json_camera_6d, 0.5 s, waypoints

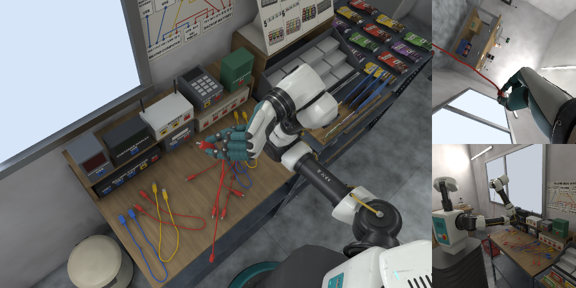R -9 4 641, -98 14 16, 4 85 -53, 1, tips 15 35 125, 16 57 126, 6 45 63, -10 43 56, -22 42 51. Base. Camera 1967, 5 -50 -86
{"arm": {"position": [-0.009, 0.004, 0.641], "rotation": [0.209, 0.507, 0.836, 0.039, 0.850, -0.525], "gripper": 0.001, "thumb": [0.015, 0.035, 0.125], "index": [0.016, 0.057, 0.126], "middle": [0.006, 0.045, 0.063], "ring": [-0.010, 0.043, 0.056], "little": [-0.022, 0.042, 0.051]}, "base": [0.000, 0.000, 0.000]}

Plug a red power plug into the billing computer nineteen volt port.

{"arm": {"position": [-0.016, 0.012, 0.640], "rotation": [0.207, 0.531, 0.821, 0.067, 0.830, -0.554], "gripper": 0.000, "thumb": [0.017, 0.049, 0.120], "index": [0.018, 0.043, 0.121], "middle": [0.006, 0.045, 0.063], "ring": [-0.011, 0.043, 0.055], "little": [-0.021, 0.041, 0.051]}, "base": [0.000, 0.000, 0.001]}
